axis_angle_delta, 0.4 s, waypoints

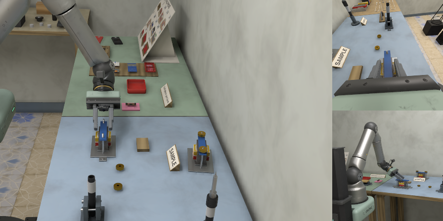R 488 -160 78, 0 -82 -57, -100 0 0, 36. Base. Camera 521 -1329 746, 13 88 -46, 99 -11 6

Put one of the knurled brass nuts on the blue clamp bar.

position: 0.9 -2.2 4.3; rotation: 1.00 0.00 0.00 9.2; gripper: 3.9
base: 0.0 0.0 0.0
